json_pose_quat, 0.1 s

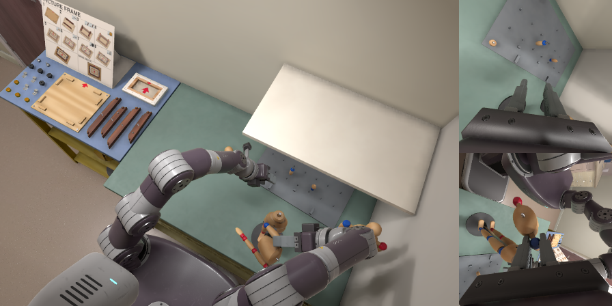R 281 -215 365, -23 71 -67, -48 51 71, 20. L 504 -90 178, 32 -47 -82, 27 -79 55, 34. Base. Camera 55 -173 1284, 39 21 -90, 49 -87 0
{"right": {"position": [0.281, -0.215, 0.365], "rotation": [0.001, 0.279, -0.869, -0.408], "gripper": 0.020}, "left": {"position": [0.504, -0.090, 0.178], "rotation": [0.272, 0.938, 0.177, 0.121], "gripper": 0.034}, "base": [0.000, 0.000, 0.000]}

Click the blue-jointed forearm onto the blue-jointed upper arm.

{"right": {"gripper": 0.000}, "left": {"position": [0.523, -0.110, 0.165], "rotation": [0.243, 0.944, 0.123, 0.186]}}
